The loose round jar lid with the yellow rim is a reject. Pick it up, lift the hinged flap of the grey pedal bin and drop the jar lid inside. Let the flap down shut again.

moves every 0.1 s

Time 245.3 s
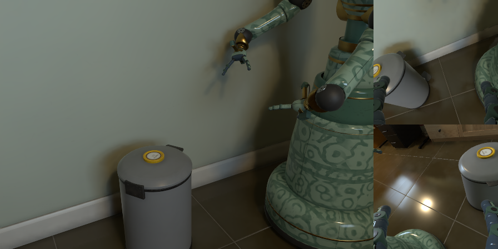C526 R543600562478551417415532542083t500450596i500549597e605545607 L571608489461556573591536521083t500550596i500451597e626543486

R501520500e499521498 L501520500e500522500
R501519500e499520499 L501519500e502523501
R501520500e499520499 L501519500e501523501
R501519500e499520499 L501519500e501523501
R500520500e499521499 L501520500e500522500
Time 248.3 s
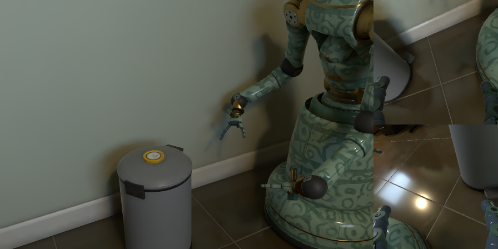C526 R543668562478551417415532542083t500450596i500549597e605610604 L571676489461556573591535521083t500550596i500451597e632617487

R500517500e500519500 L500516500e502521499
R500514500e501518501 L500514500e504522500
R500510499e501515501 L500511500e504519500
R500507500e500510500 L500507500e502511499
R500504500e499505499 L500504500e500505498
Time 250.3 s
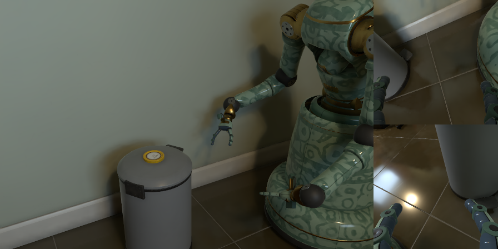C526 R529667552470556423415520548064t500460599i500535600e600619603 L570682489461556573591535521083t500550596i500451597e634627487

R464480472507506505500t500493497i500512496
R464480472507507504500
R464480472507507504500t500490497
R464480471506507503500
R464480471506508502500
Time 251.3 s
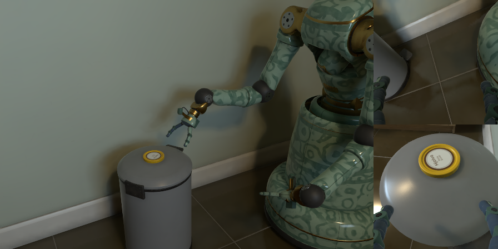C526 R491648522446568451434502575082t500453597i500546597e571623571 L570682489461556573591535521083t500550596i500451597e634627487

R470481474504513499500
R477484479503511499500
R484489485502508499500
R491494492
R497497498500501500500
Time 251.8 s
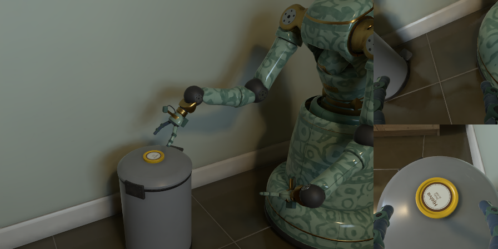C526 R480641512440571464448499585082t500453597i500546597e562617557 L570682489461556573591535521083t500550596i500451597e634627487

hold
hold
hold
R501499500
hold
hold
R501499501
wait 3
R495510497500501500500
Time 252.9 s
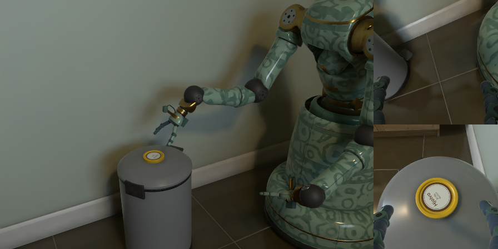C526 R480641512440571464448499585082t500453597i500546597e562617557 L570682489461556573591535521083t500550596i500451597e634627487

R489521493
R488524492
R489523494
R492519496
R496514498
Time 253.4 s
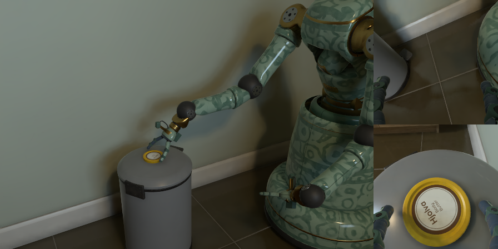C526 R473654509439571464449499586082t500453597i500546597e555611552 L570682489461556573591535521083t500550596i500451597e634627487

R499507499
hold
hold
Rt500505500i500494500
hold
Rt500505500i500495500
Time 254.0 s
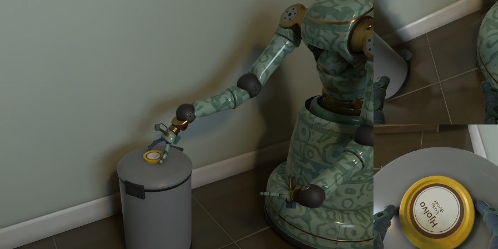C526 R473655508439571464449499586074t500457597i500542597e554610552 L571682489461556573591535521083t500550596i500451597e634627487

Rt500503500i500495500
Ri500495500
Rt500502500i500495500
Rt500501501
Rt500506501i500490501
R501498501t500508501i500488501 L499498500499500500500t500496500i500505500
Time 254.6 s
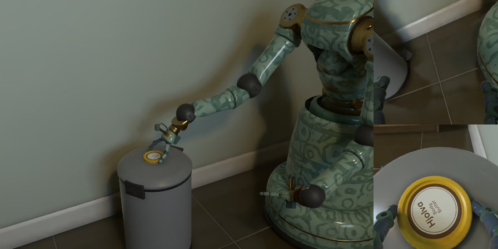C526 R473655508439571464449499586068t500459597i500538596e554610552 L571682489461556573591535521083t500550596i500451597e634627487

R501493501t500510501i500487501 L488493501496499500500t500495500
R500487501 L476488503492499499500t500495500i500505500
R499481505500501500500 L466484504488498498500t500496500i500504500
R498478511500502500500 L459481505485497498500t500496500i500504500
R496482522500504500500 L457481506483496498500i500504500
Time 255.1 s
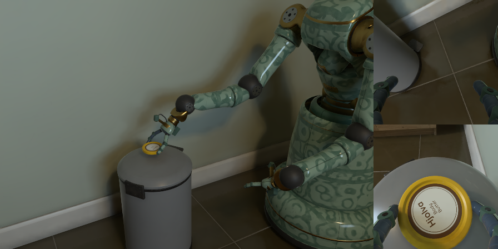C526 R472648511439571465450499586066t500460597i500537597e556612553 L556676490461569561591536517073t500542597i500458597e628627488

R493488533500505500500 L458482505482496499500i500501500
R490492541499506500500 L460483506483496502500t500496501i500508501
R489496546500506500500 L461484507483496504500t500499500i500501500
R489497547500505500500 L463485507484496505500t500497500i500506500
R490498546500504500500 L465487507485497507500t500501499i500497499
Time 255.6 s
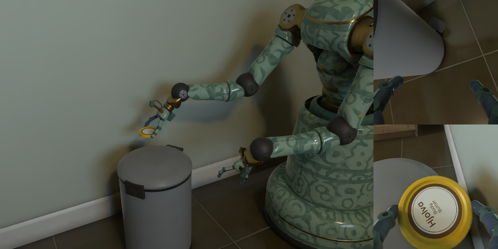C526 R467645533436571471459500591066t500460597i500537597e555614564 L534668493454582534589544512064t500539597i500464597e615624492

R491497542500504500500 L468488508486497510500
R493495537500504500500 L471490509487498512500
R495493529500503500500 L475492509490499514500
R497492521500502500500 L479493510492499516500
R499494511 L482493510493499517500
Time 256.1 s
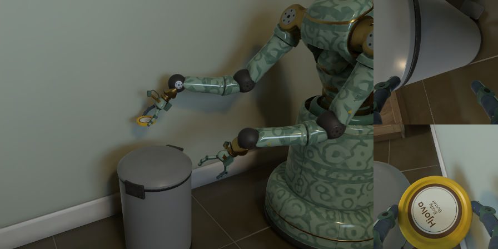C526 R463642552435571475465500594066t500460597i500537597e553613573 L517663498432573513573568502068t500540596i500461597e609622497

L485495510495501517500
L488496510497502517500e499500496
L491496511497502518500e500500495
L493497511498502517500e500500497
L496497512499502515500e499500498
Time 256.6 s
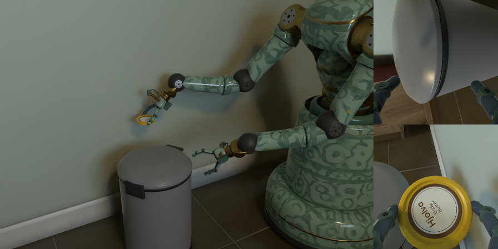C526 R463642552435571475465500594066t500460597i500537597e553613573 L511661504413549512548587495068t500540596i500461597e609622498

L498497513500501512500
L499497513500501508500
L500498508
hold
L501499501500500501500
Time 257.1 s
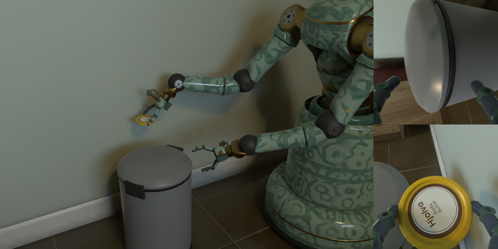C526 R463642552435571475465500593066t500460597i500537597e553613573 L510660508409540513540592495068t500540596i500461597e609622499

hold
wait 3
L501498499
L502497499
hold
hold
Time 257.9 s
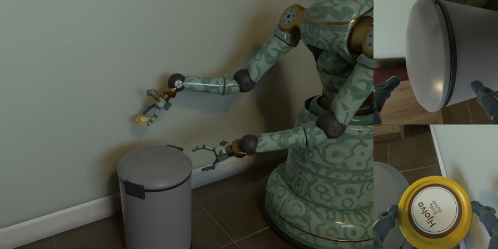C526 R463642552435571475465500593066t500460597i500537597e553613573 L510660508409539513539592494068t500540596i500461597e609622499

hold
L492501501
L484503501
L482503501500500499500
L484502500
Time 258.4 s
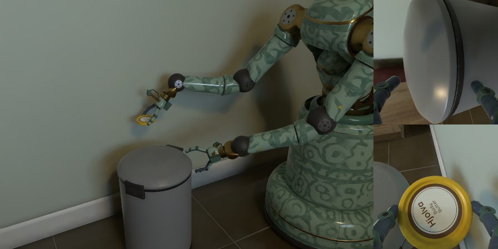C526 R463642552435571475465500593066t500460597i500537597e553613573 L503661509409540513540592495068t500540596i500461597e601618498

L487500501
L491498500
L496495500
L499492499t500498501
L500490499502500500500t500496501
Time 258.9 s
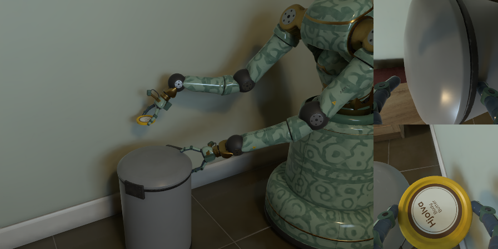C526 R463642552435571475465500593066t500460597i500537597e553613573 L500660509410541513541591495073t500545595i500461597e595614498

L500488499504500499500t500494502
L500488498505500498500t500492502
L499488498505500498500t500491502
L498490499504500499500t500491502
L497492499503500500500t500490502
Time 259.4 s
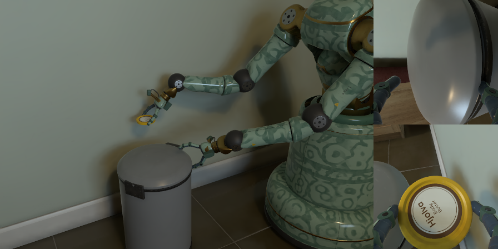C526 R463642552434571475465500593066t500460597i500537597e553613573 L499656508411544516544590502074t500545595i500461597e597615496

L496494500t500488502
L496496500500500501500t500486502
L497498500499500501500t500488501
L498498500
L498493499502500499500
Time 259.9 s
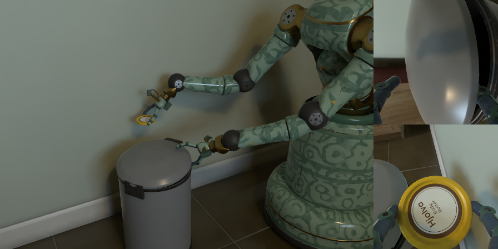C526 R463642552435571475465500593066t500460597i500537597e553613573 L497656508411543516544590503063t500535597i500461597e594613495

L499488498506500497500t500497500
L499483496510500496500t500499500
L498480493512500494500t500500501
L496478491514500493500t500501500
L495476489515500493500t500501500
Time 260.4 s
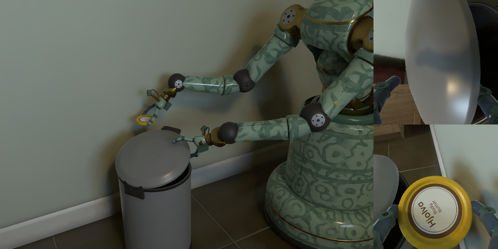C526 R463642552435571475465500593066t500460597i500537597e553613573 L495647504416548526553582521066t500538597i500461597e593612490

L495476487515499493500
L495477485515498493500t500499500
L494478484515498493500
L494479484515497493500t500499500
L494481482514496493500t500499501
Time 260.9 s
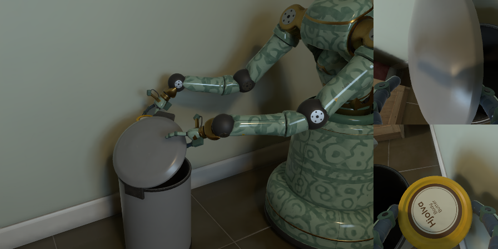C526 R463642552435571475465500593066t500460597i500537597e553613573 L491636496421550536561565545068t500539596i500461597e589607484

L493483481514497493500
L494485482513497494500
L495487484511497494500
L496490487509498495500
L497493491507499497500
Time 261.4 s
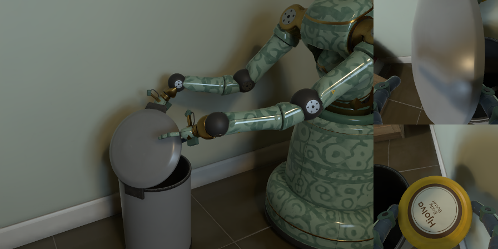C526 R463642552435571475465500593066t500460597i500537597e553613573 L487629488425549543565547560068t500540597i500461597e582598481

L499496496
L501497499t500497500
hold
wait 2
Lt500499500
L504498500
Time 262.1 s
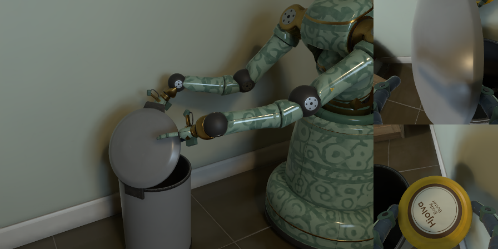C526 R463642552435571475465500593066t500460597i500537597e553613573 L487629487425549544565545561067t500538597i500461597e581595480

hold
Lt500500499
L503498501t500501500
hold
hold
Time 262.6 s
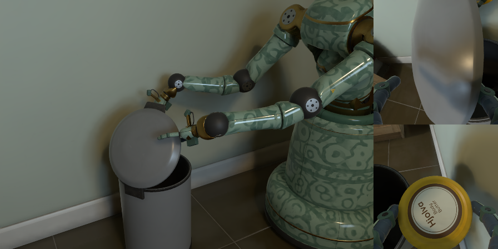C526 R463642552435571475465500593066t500460597i500537597e553613573 L487629487425549544565545561068t500540596i500461597e581597480

R504504491500499501500
R509511480500498501500
R514517471500496500500
R517520466500495500500
R519522463500495501500
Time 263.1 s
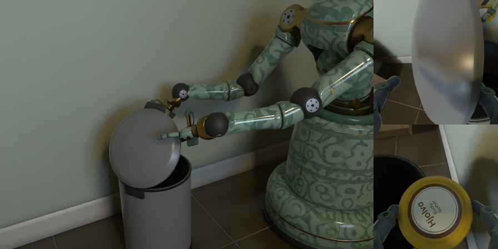C526 R467648542435571472460500592066t500460597i500537597e557616568 L487629487425549544565545561068t500540596i500461597e581597480

R520524462500495501500
R520525463499495500500
R519525466499495500500 Lt500499500
R516523472500496501500
R513520477
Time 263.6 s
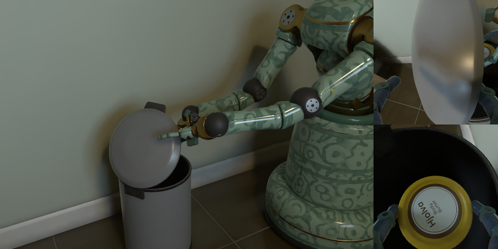C526 R477664521438570465452500588066t500460597i500537597e562617559 L487629487425549544565545561068t500540596i500461597e581597480

R510516483500499500500
R507512488t500506500i500490500 Lt500499501
R504507494t500502500i500497500
Rt500499500i500501500
Rt500497500i500503500 Lt500498500
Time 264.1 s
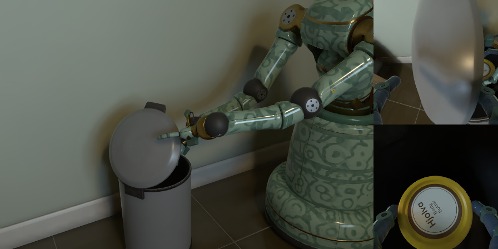C526 R480670516438570465451500587068t500459596i500538596e561616555 L487629487425549544565545561068t500540597i500461597e581597480

Rt500495500i500505500
Rt500494500i500508500
Rt500497500i500506500
hold
hold
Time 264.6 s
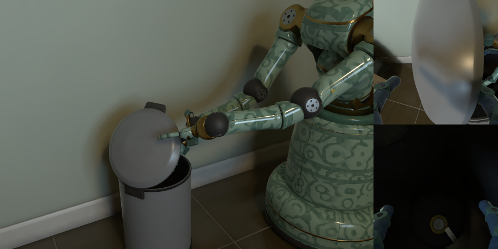C526 R480670516438570465451500587082t500453596i500547597e561616555 L487629487425549544565545561068t500539597i500461597e581597480

hold
hold
hold
Lt500499500
R501498501
R501497501
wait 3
R498489509t500497500i500503500
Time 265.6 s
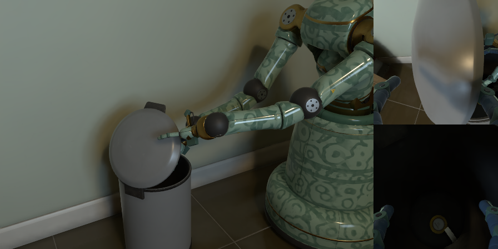C526 R480669516438570465451500587082t500453596i500547597e561616555 L487629487425549544565545561068t500539596i500461597e581597480

R493478519500501500500e500504516
R487470528500503500500i500502500
R483466534500504500500
R482465538501505500500
R481464538501505500500 L502498501
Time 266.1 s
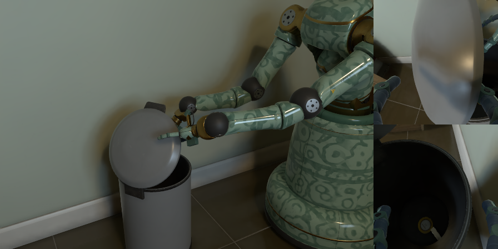C526 R474656529437570468455500589083t500450596i500550596e560618565 L487629487425549544565545561068t500539596i500461597e581597480

R482462537500506500500 L504501505497500501500
R483462537500506500500 L506504510493501503500
R486463533500505500500 L509508514490502506500
R488464528500505501500 L510511518488503507500t500501500
R492469522500504501500 L511514520485504508500
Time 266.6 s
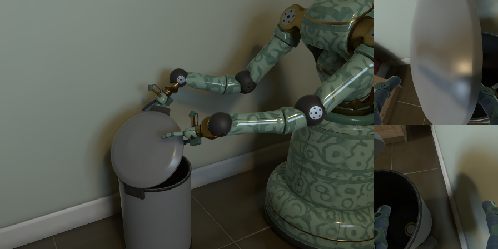C526 R463635550433570476465500594083t500450596i500550596e554614573 L490633493422550539563558552067t500539596i500461597e586604482

R495476515500503500500 L511516520484504508500
R498486508 L510518519484504508500
R500494503 L509520518483503508500t500499500
L509521516484502507500
L508520514485501507500
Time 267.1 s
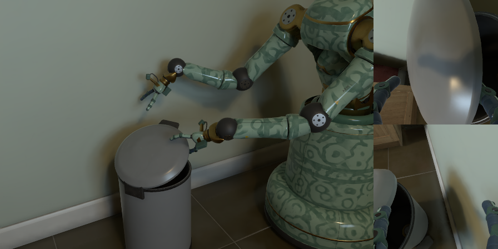C526 R462628555433570477468500595083t500450596i500550596e552612574 L495644503417549528556579526069t500540596i500461597e593611488

R501499499 L507519511486500507500
L506518509487500507500
L508516508488500506500
L510514506489500506500t500498500
L510513505491500505500
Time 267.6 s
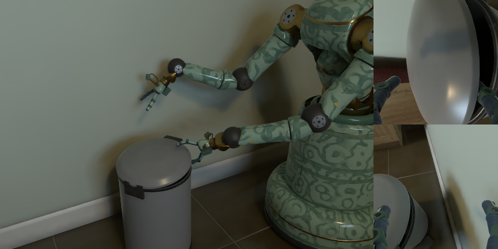C526 R462628554433570477468500595083t500450596i500550596e552612574 L498654507412544517545589506069t500540596i500461597e596615494

L510512504492500504500
L509510502493500503500t500498501
L507508502494500503500
L504508501
L502507500499500501500t500501500
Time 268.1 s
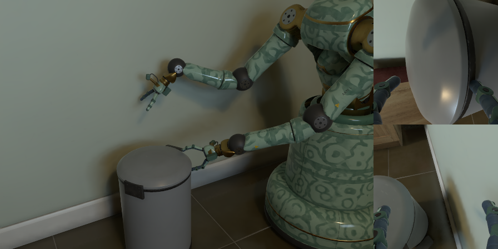C526 R462628554433570477468500595083t500450596i500550596e552612574 L502660509409540513540591495067t500538597i500461597e598616498

L501503500
hold
L502499500
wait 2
L501498500
L500498500
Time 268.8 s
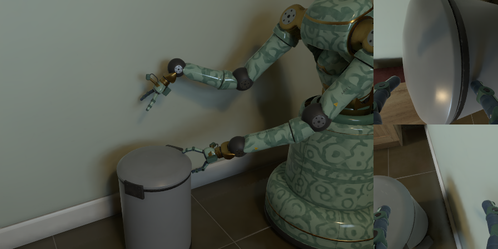C526 R462628554433570477468500595083t500450596i500550596e552612574 L502662509409540512540592495068t500540597i500461597e597616498

hold
hold
L501498500
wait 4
L510496500
L518493500
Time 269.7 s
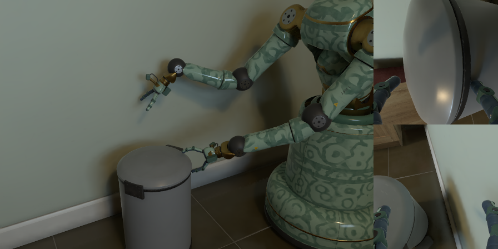C526 R462629554433570477468500595083t500450596i500550596e552612574 L503661509409540512540592495068t500540597i500461597e599617498

L523485500e532517498
L523476499t500505500i500494500e532515494
L516469499t500510500i500490500e522510492
L507467499e510504493
L501470500
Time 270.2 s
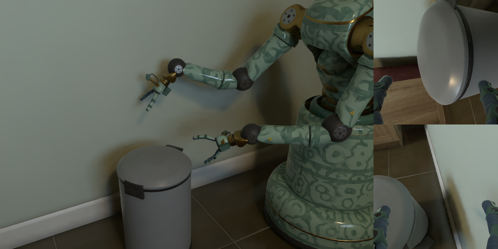C526 R462629554433570477468500595083t500450596i500550596e552612574 L511649508409540512540592495083t500549597i500452597e613624496

L499477500
L500487500
hold
L500498500
hold
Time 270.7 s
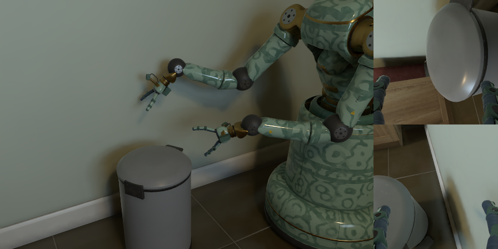C526 R462629554433570477468500595083t500450596i500550596e552612574 L511643508409540512540592495083t500550597i500451597e613624495

hold
L501499500
hold
hold
hold
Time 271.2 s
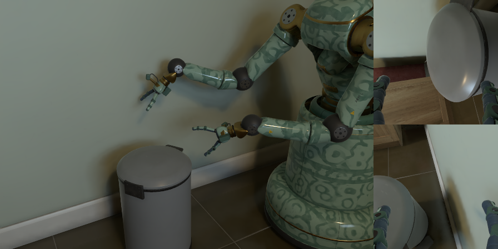C526 R462628554433570477468500595083t500450596i500550596e552612574 L511642508409540512540592495083t500550597i500451597e613624495

done
